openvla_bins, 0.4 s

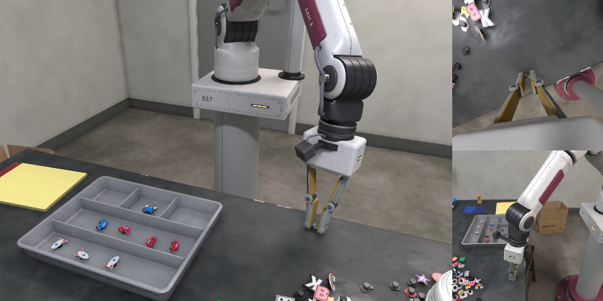R 178 137 692, -9 92 37, -80 -28 52, 14. Camera 466, 1 -88 -47

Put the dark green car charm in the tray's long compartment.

115 113 122 128 128 128 17
